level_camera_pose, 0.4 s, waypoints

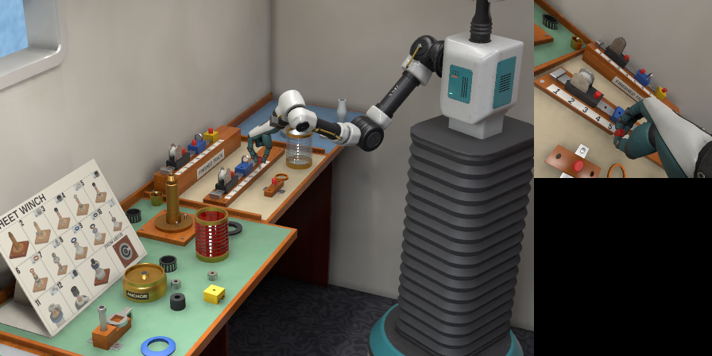R -21 1022 2372, 0 100 0, -92 0 40, 8, tips 15 34 124, 23 57 125, 6 56 125, -10 40 58, -21 40 53. Base. Camera 1113, 0 42 91, 100 0 0
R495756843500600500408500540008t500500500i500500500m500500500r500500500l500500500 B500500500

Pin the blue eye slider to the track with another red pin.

R480753849500600500409500541000t500513496i499494498m499493497r500501499l500502498 B500499500
